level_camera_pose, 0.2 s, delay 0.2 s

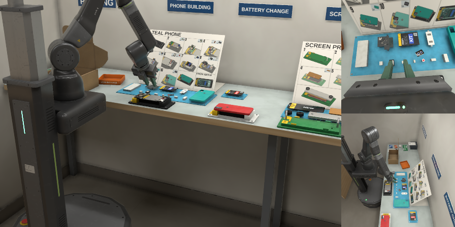R -97 582 1916, 25 81 53, 91 0 -43, 29. Camera 646, 0 36 93, 100 0 0
R476646729525581553591500457029

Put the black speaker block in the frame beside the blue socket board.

R472651735525581554591500458029
